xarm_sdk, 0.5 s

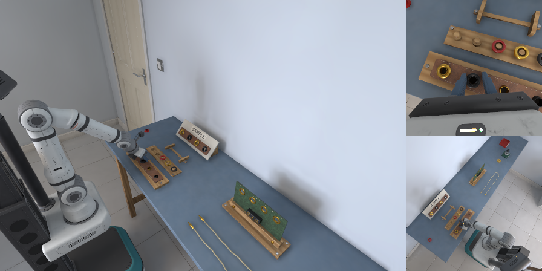R 443 34 43, 45 18 -88, 38 -93 0, 36. Base. Camera 80 -942 883, 53 64 -56, 78 -63 2
arm.set_servo_cartesian([442.9, 33.8, 42.5, 179.9, -28.8, 22.3])
arm.set_gripper_position(279)
base.move(0.0, 0.0, 0.0)

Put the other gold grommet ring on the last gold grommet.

arm.set_servo_cartesian([500.9, -29.6, 59.3, 180.0, -28.8, 13.1])
arm.set_gripper_position(389)
base.move(0.1, 0.0, 0.0)
